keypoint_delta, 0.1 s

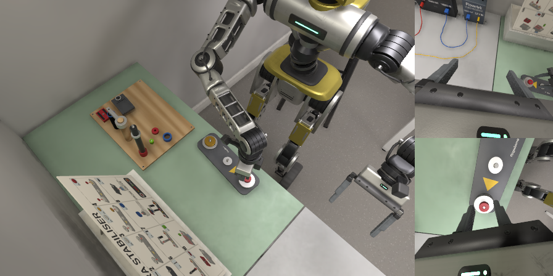R 129 931 391, 0 100 0, 38 1 93, 42. L 376 758 201, -49 72 -49, -70 1 72, 110. Base. Camera 1004, 1 87 49, 100 -1 0

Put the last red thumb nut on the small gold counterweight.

R455490526521500496482500505 L500500500 B500500500
